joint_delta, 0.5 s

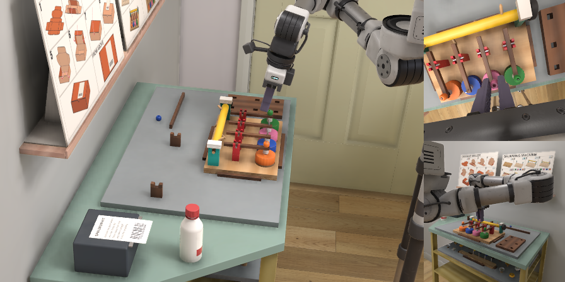R joints 52 101 -75 141 -83 90 -98, 557 106 127, 19 2 -98, 14 -99 1, 14. Torso joints 614. Base. Camera 226 1707 953, 24 -83 -50, -95 -31 4

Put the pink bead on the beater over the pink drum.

R486492477526481487514496
